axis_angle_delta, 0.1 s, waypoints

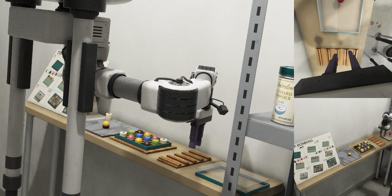R 572 -194 80, 0 1 -100, -97 -25 0, 34. Camera -502 -987 440, 71 69 -17, 71 -70 12

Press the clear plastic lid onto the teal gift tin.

position: 0.8 -8.2 -0.1; rotation: -0.08 -0.02 -1.00 8.4
